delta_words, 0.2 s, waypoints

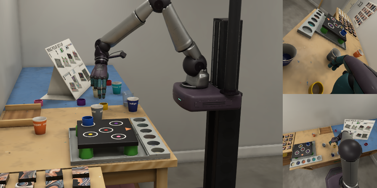R -175 477 1819, 0 100 -1, -5 -1 -100, 76, tips 15 1 124, 24 92 126, 7 92 126, -10 41 66, -22 39 60. Base. Camera 1399, 0 25 97, 100 -1 0

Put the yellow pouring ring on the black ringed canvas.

R right 1 down 7 away 17 tipaway 1 cw 1 close 1t500501500i500500500m500499500r500500500l500500500 B500500500
